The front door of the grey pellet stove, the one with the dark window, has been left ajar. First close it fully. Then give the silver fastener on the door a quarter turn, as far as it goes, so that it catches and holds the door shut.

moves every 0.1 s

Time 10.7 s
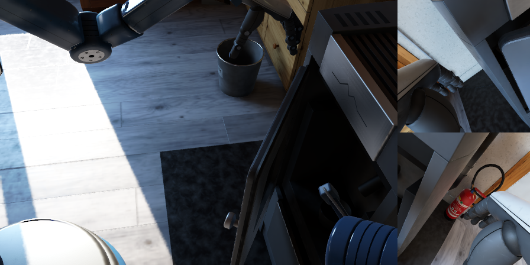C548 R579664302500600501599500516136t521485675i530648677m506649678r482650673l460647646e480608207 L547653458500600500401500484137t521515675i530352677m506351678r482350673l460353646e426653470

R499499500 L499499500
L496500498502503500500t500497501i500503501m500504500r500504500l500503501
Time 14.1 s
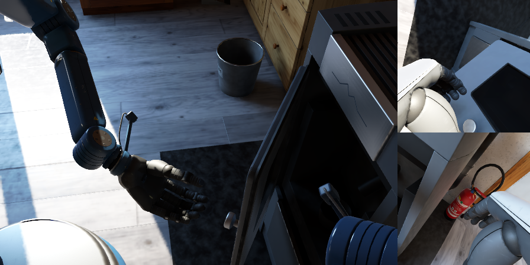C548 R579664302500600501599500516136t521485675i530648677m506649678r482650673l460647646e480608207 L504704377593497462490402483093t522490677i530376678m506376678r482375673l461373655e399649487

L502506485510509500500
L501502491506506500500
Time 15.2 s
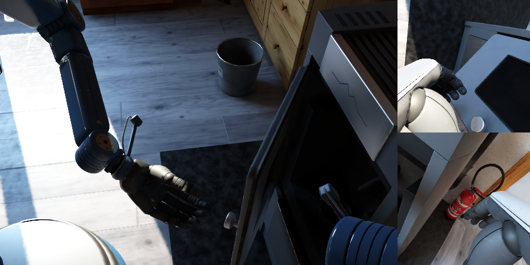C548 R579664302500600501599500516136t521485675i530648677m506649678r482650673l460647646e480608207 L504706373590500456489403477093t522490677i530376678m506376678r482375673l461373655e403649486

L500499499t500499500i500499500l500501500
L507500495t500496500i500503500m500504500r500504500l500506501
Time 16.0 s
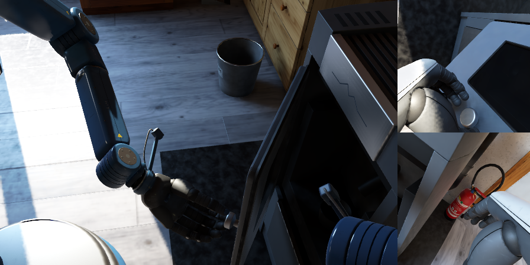C548 R579664302500600501599500516136t521485675i530648677m506649678r482650673l460647646e480608207 L518707364590500456488403477059t522474677i530393678m506394678r482393673l461393655e413654476

L511499494t500491500i500510500m500510500r500511500l500510500
L505499497t500491500i500510500m500511500r500510500l500511500
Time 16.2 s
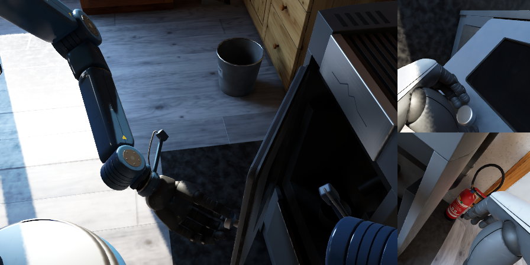C548 R579664302500600501599500516136t521485675i530648677m506649678r482650673l460647646e480608207 L521707362590500456489403477044t522467677i530401678m506402678r482402673l461401655e416654474

R499498501 L501499500t499490500i500511500m500511500r500510500l500511500
Lt499490500i500511500m500510500r500506500l500505500
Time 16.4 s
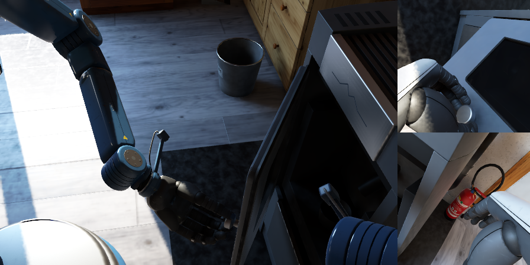C548 R579664302500600501599500516136t521485675i530648677m506649678r482650673l460647646e480608207 L521707362590500456489403477033t521462677i530408679m506408679r482408673l461408655e416654474

Lt500502500i500506500m500501500r500505500l500504500
Lt501493498i500504498m500503498r500505500l500503500
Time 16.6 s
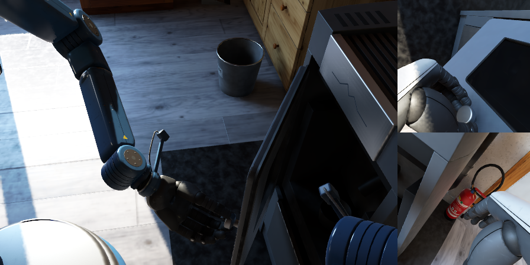C548 R579664302500600501599500516136t521485675i530648677m506649678r482650673l460647646e480608207 L521707362590500456489403477033t521463677i530410679m506408679r482411673l461409655e416654474

Lt502478494i500510496m500506497
Lt503466489i499516494m500510496r500503500
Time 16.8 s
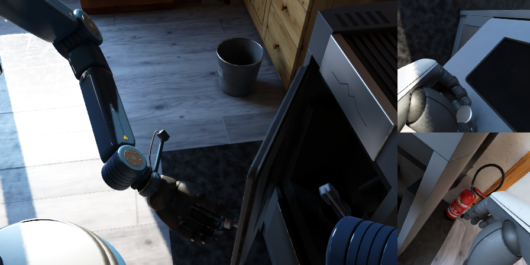C548 R579664302500600501599500516136t521485675i530648677m506649678r482650673l460647646e480608207 L521707362590500456489403477030t522461677i530410678m506409678r482414673l461411655e416654474

Lt502473492i499513496m500508497
Li499514496m501509497r500502500l500501500
Lt503471491i499516495m501511496r500501500
Lt502472491m501510496l500501500
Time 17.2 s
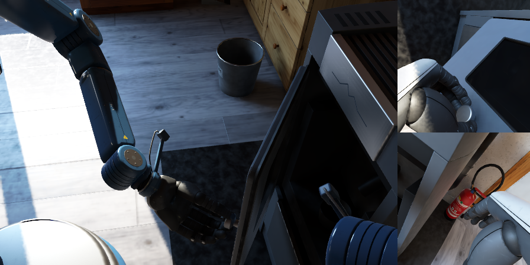C548 R579664302500600501599500516136t521485675i530648677m506649678r482650673l460647646e480608207 L521707362590500456489403477029t522460676i530410678m505409678r482416673l461413655e416654474

Lt502474492i499514496m500509497
Lt502471490i499516495m500510496
Lt503467489i499518494m501511496
L500500500t503464487i499520493m501512495
L505500496500497500500
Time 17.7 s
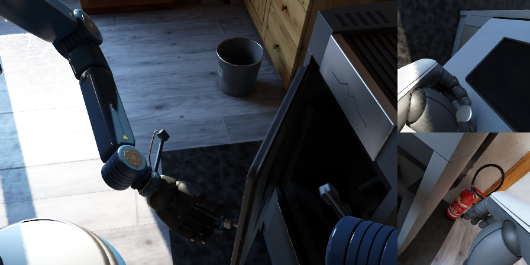C548 R579664302500600501599500516136t521485675i530648677m506649678r482650673l460647646e480608207 L521707362590500456489403477029t522460676i530410678m506409678r482416673l461413655e416654474

L512500492500494500500
L522500486500490500500m501512496
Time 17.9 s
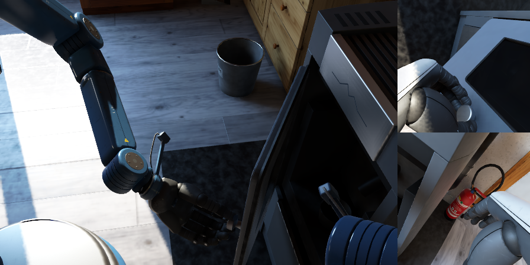C548 R579663302500600501599500516136t521485675i530648677m506649678r482650673l460647646e480608207 L523707361591500459490403476029t522459676i530410678m506409678r482416673l461413655e418656471

L529500482500487500500
L536500480500485500500
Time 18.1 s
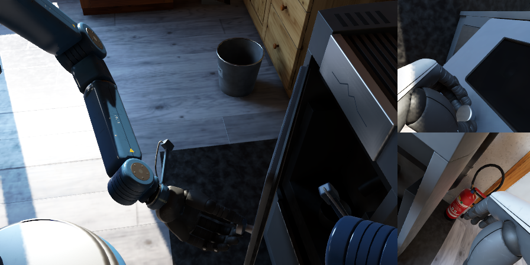C548 R579664302500600501599500516136t521485675i530648677m506649678r482650673l460647646e480608207 L529707357594500467491403476029t522459676i530410678m506409678r482416673l461413655e421660462

L539500481500484500500
L541500483500483500500
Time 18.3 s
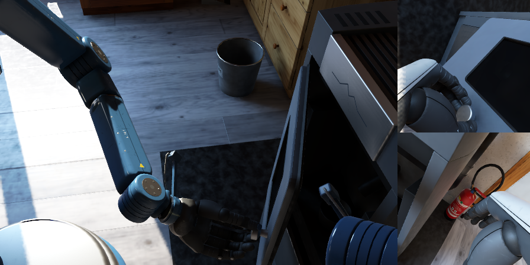C548 R579664302500600501599500516136t521485675i530648677m506649678r482650673l460647646e480608207 L537707354597499477494403475029t522460676i530410678m506409678r482416673l461413655e426664451

L541500485500483501500
L538499489500485501500
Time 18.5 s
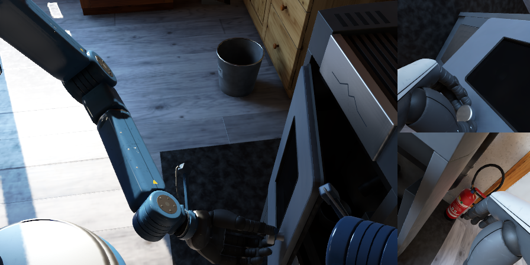C548 R579664302500600501599500516136t521485675i530648677m506649678r482650673l460647646e480608208 L546707351599499489496404474029t522460676i530410678m506409678r482416673l461413655e431666439

L534499492500487501500
L528500495499489501500
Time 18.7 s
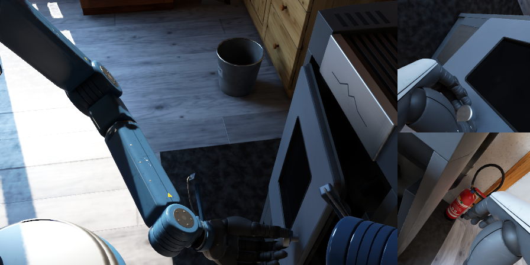C548 R579664302500600501599500516136t521485675i530648677m506649678r482650673l460647646e480608208 L554707350600499499499404474029t522460676i530410678m506409678r482416673l461413655e435666430

L523500496499491501500
L516500498500493501500
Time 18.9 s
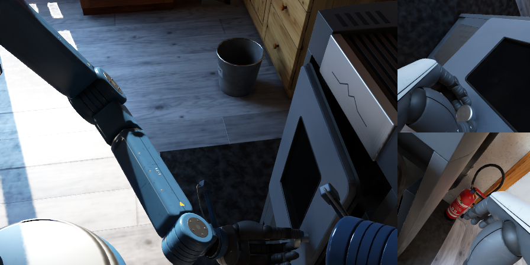C548 R579664302500600501599500516136t521485675i530648677m506649678r482650673l460647646e480608207 L559707349600500506501403474029t522460676i530410678m506409678r482416673l461413655e439665423

L511500499500495501500
L506500499
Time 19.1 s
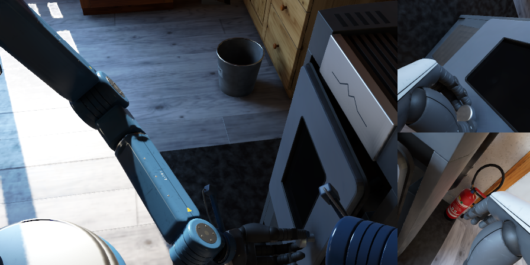C548 R579664302500600501599500516136t521485675i530648677m506649678r482650673l460647646e480608207 L562707349600500510502404474029t522460676i530410678m506409678r482416673l461413655e441665419

hold
hold
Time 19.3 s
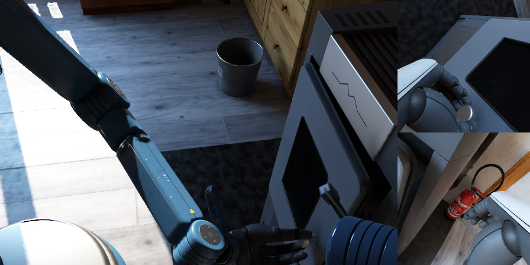C548 R579664302500600501599500516136t521485675i530648677m506649678r482650673l460647646e480608207 L563707349599500511503403474029t522459676i530410678m506409678r482416673l461413655e441664418

L498500500
hold
L501500500500499500500
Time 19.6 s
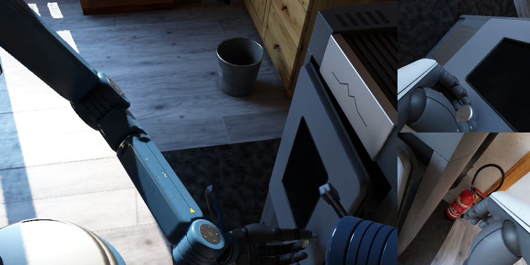C548 R579664302500600501599500516136t521485675i530648677m506649678r482650673l460647646e480608207 L563707349599500510503403474029t522459676i530410678m506409678r482416673l461413655e441664418

L503500500500498500500
L505500500500498500500
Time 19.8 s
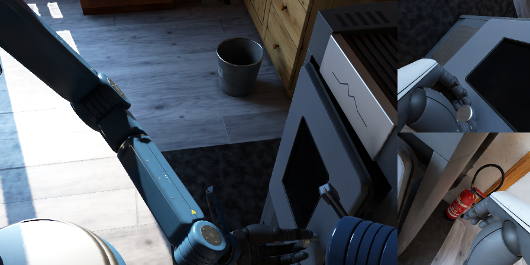C548 R579663302500600501599500516136t521485675i530648677m506649678r482650673l460647646e480608207 L563707349599500512503403474029t522459676i530410678m506409678r482416673l461413655e442664417

L505500500500498500500
L505500500500498500500
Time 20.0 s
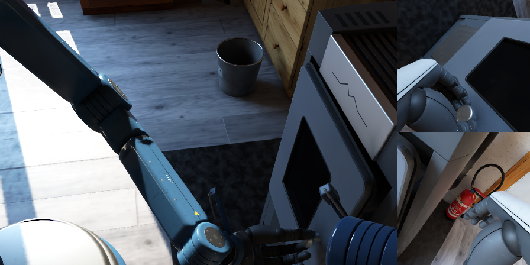C548 R579664302500600501599500516136t521485675i530648677m506649678r482650673l460647646e480608207 L565707349599500513503404474029t522459676i530410678m506409678r482416673l461413655e443664416

L504500499499498500500
L503500499499498500500
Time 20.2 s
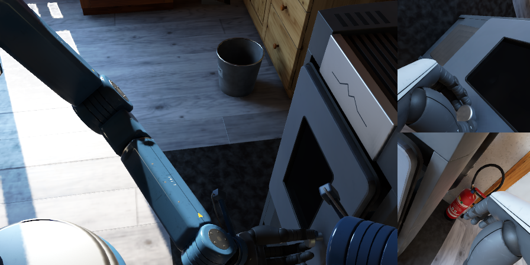C548 R579664302500600501599500516136t521485675i530648677m506649678r482650673l460647646e480608207 L566707349599500515504403474029t522459676i530410678m506409678r482416673l461413655e444663414

L503500500500498500500
R499499500 L505500500500498500500
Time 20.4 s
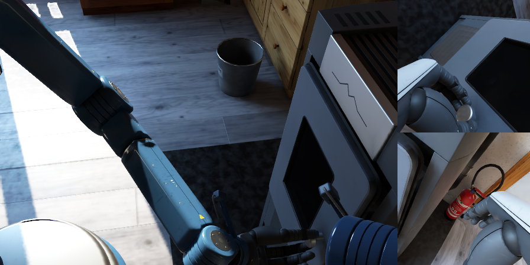C548 R579663302500600501599500516136t521485675i530648677m506649678r482650673l460647646e480608208 L567707349599500516504403474029t522459676i530410678m506409678r482416673l461413655e444663413

L499499501500500500500
R500499501 L499499501
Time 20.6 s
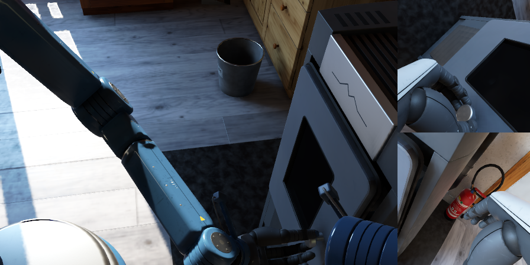C548 R579664302500600501599500516136t521485675i530648677m506649678r482650673l460647646e480608207 L566707349599500517504403474029t522459676i530410678m506409678r482416673l461413655e444663413

hold
hold
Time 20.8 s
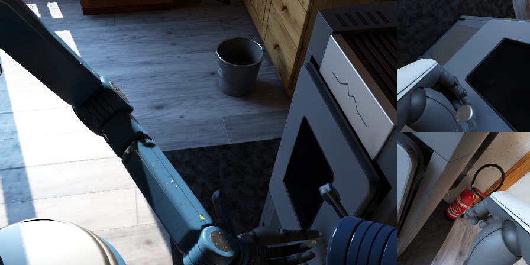C548 R580664302500600501599500516136t521485675i530648677m506649678r482650673l460647646e480608208 L566707349599500516504403474029t522459676i530410678m506409678r482416673l461413655e444663413

hold
hold
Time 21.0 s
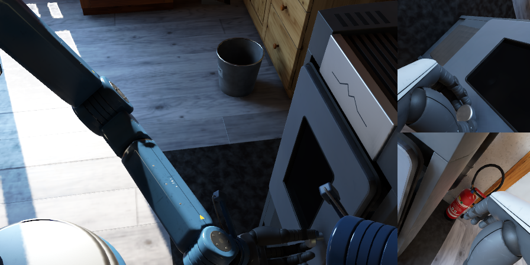C548 R579663302500600501599500516136t521485675i530648677m506649678r482650673l460647646e480608208 L566707349599500516504403474029t522459676i530410678m506409678r482416673l461413655e444663413

L500500500493500499500
L500500500485500497500
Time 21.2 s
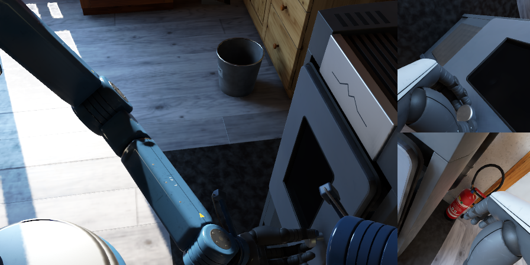C548 R579663302500600501599500516136t521485675i530648677m506649678r482650673l460647646e480608208 L567707349599500517504402480029t522459676i530410678m506409678r482416673l461413655e443663414

L500501501476500496500
L500501501469500494500
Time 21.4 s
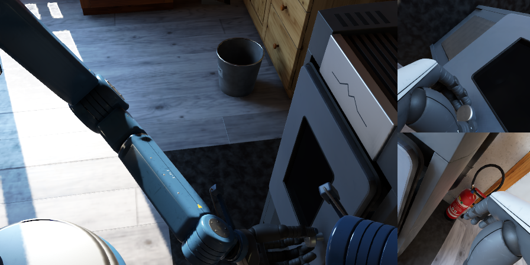C548 R579663302500600501599500516136t521485675i530648677m506649678r482650673l460647646e480608208 L567707349599500517501400499029t522459676i530410678m506409678r482416673l461413655e440665417

L500501501465500493500
L500501500463500493500
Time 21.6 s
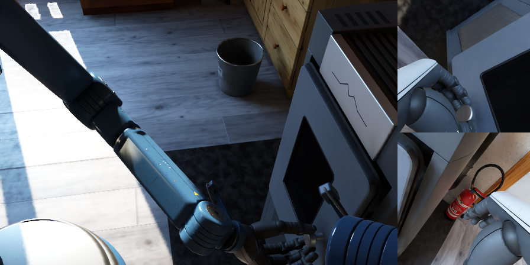C548 R579663302500600501599500516136t521485675i530648677m506649678r482650673l460647646e480608208 L566707349598500518496403524029t522459676i530410678m506409678r482416673l461413655e436667421

L500501500462501493500
L500501500461501492500
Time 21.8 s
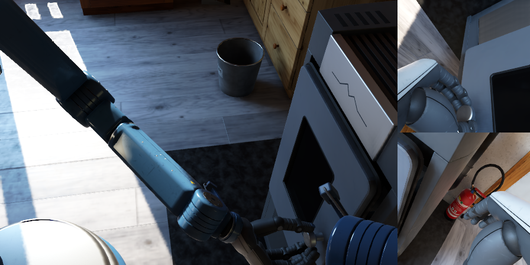C548 R579663302500600501599500516136t521485675i530648677m506649678r482650673l460647646e480608208 L567707349598501518492413549029t522460676i530410678m506409678r482416673l461413655e430669426

L500501500461501492500
L500501500462501492500e465513498
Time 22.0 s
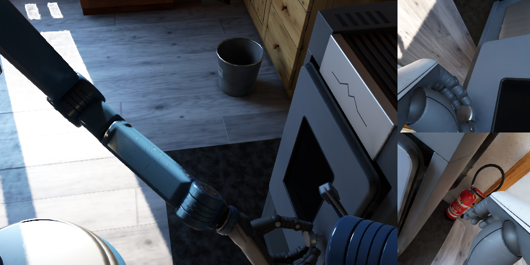C548 R579663302500600501599500516136t521485675i530648677m506649678r482650673l460647646e480608208 L567708349598501518488431571029t522460676i530411678m506409678r482416673l461413655e423672428

L500501500465501492500
L500501500470501493500
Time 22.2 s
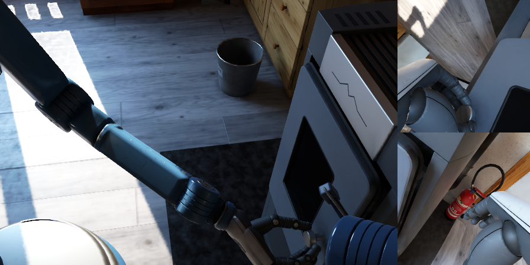C548 R579663302500600501599500516136t521485675i530648677m506649678r482650673l460647646e480608208 L567708349598501517485451586029t521460676i530411678m506409678r482416673l461413655e415674426

L500501500477501494500
L500501500482501496500
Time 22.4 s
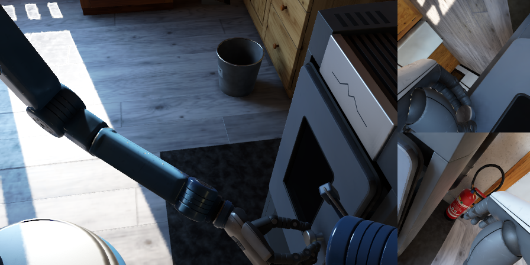C548 R579663302500600501599500516136t521485675i530648677m506649678r482650673l460647646e480608208 L567708349599501516485465593029t521460676i530411678m506409678r482416673l461413655e410676423

L500500500486500497500
L500500499488500497500
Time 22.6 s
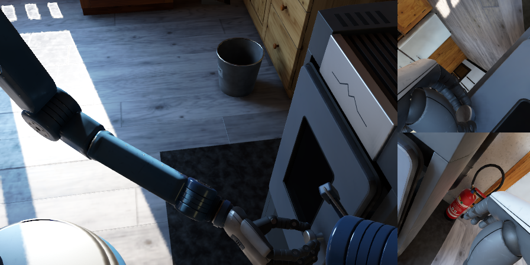C548 R579663302500600501599500516136t521485675i530648677m506649678r482650673l460647646e480608208 L567708349599501516485475596029t521460676i530411678m506409678r482416673l461413655e408677420

L500500499489499497500
L500500500490499498500
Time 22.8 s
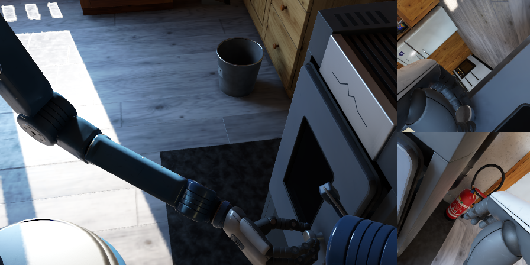C548 R579663302500600501599500516136t521485675i530648677m506649678r482650673l460647646e480608208 L567708348599501517484483597029t519460676i530411677m506409678r482416673l461413655e406678417

L500499500490500498500i498518494m501513495
L500499500489500497500
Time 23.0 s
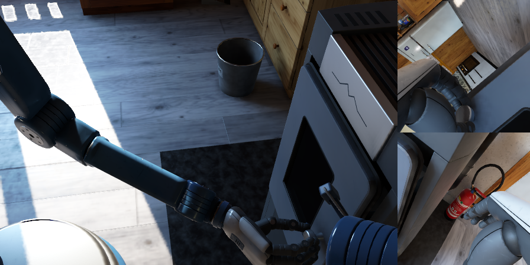C548 R579663302500600501599500516136t521485675i530648677m506649678r482650673l460647646e480608208 L567708348599501516484487598029t517460676i530412677m506408678r482416673l461413655e405678415

L500499499488500497500t508463488m500514495
L500498499489499498500
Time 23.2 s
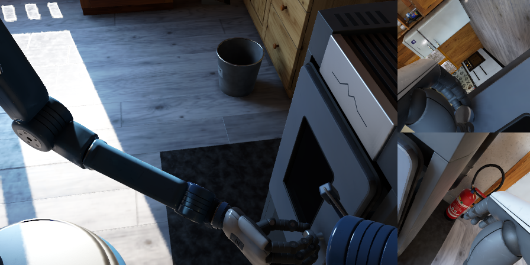C548 R579663302500600501599500516136t521485675i530648677m506649678r482650673l460647646e480608208 L567709348599501516484497599029t514460676i530413677m506407678r482416673l461413655e404678413

Lt513463488i499516495
L499498501502500500500
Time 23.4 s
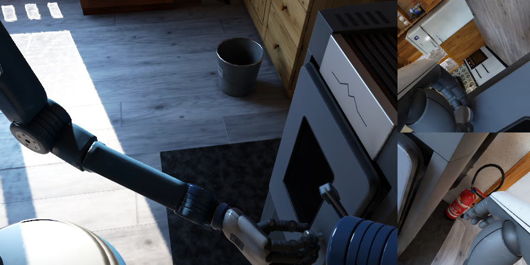C548 R579663302500600501599500516136t521485675i530648677m506649678r482650673l460647646e480608208 L566709348599501516484500599029t516460676i530413677m506407678r482416673l461413655e403679411

L499498501t515462487
hold
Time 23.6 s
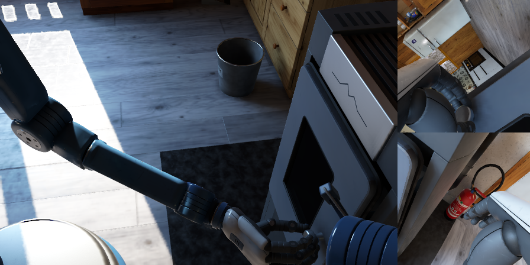C548 R579663302500600501599500516136t521485675i530648677m506649678r482650673l460647646e480608207 L566709348599501516484496599028t518459676i530413678m506407678r482416673l461413655e403678412

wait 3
L498499500
L497499500t510464487m501516494
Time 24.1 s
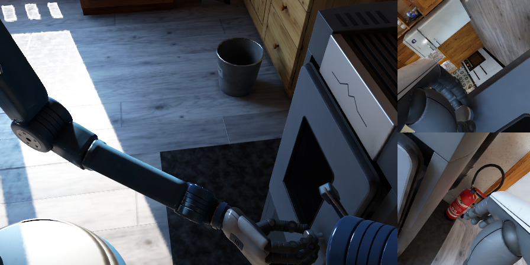C548 R579663302500600501599500516136t521485675i530648677m506649678r482650673l460647646e480608208 L566709348599501516484496599028t519459676i530412678m506407678r482416673l461413655e403678412

L496498500
L495498499
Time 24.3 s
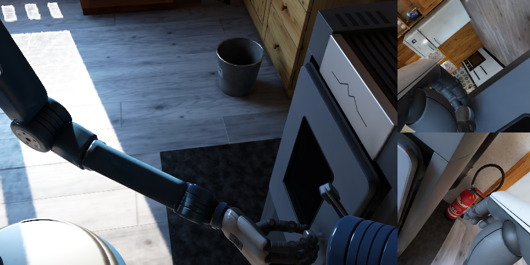C548 R579664302500600501599500516136t521485675i530648677m506649678r482650673l460647646e480608208 L566709348599501516484496599028t520459676i530412678m506407678r482416673l461413655e403678412

L494499499
L499498501500500500500
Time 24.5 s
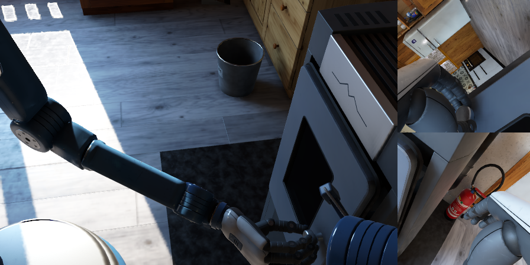C548 R580664302500600501599500516136t521485675i530648677m506649678r482650673l460647646e480608208 L566709348599501516484496599028t522458676i530412678m506407679r482416673l461413655e403679412

L499499500499500500500
L499498500t503468488i499517494m500517493
